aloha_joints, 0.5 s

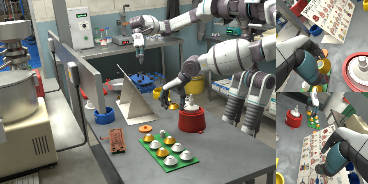R joints 50 66 -34 118 88 -69 -21, 571 -279 302, 0 0 -100, 50 86 0, 26, tips 22 26 153, 22 90 155, 9 54 92. L joints 87 61 -95 110 78 -38 -5, 620 197 157, 1 1 -100, -58 82 0, 55, tips 21 -20 153, 34 -95 154, 9 -95 154. Torso joints 543. Base. Camera 1266 1349 716, -35 -88 -34, -91 40 -9
[1.512, 1.066, -1.657, 1.927, 1.363, -0.665, -0.084, 0.46, 0.021, -0.020, 0.153, 0.034, -0.095, 0.154, 0.009, -0.095, 0.154, 0.876, 1.149, -0.587, 2.054, 1.539, -1.211, -0.358, 0.22, 0.022, 0.026, 0.153, 0.022, 0.090, 0.155, 0.009, 0.054, 0.092, 0.543, 0.000, 0.000, 0.000]

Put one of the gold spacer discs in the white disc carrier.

[1.601, 1.183, -1.642, 2.155, 1.457, -0.766, -0.152, 0.34, 0.021, -0.022, 0.153, 0.034, -0.094, 0.154, 0.009, -0.094, 0.154, 0.877, 1.148, -0.588, 2.054, 1.537, -1.212, -0.357, 0.22, 0.022, 0.025, 0.153, 0.022, 0.090, 0.155, 0.009, 0.054, 0.093, 0.543, 0.000, 0.000, 0.000]
